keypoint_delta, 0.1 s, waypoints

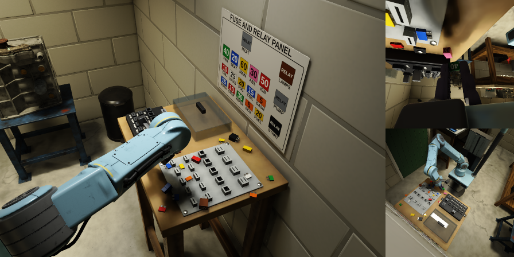R -116 602 609, -32 84 44, -64 14 -75, 15. Base. Camera 1509, 0 63 78, 100 0 0

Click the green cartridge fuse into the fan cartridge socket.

R445462607556529458588529473 B501500500
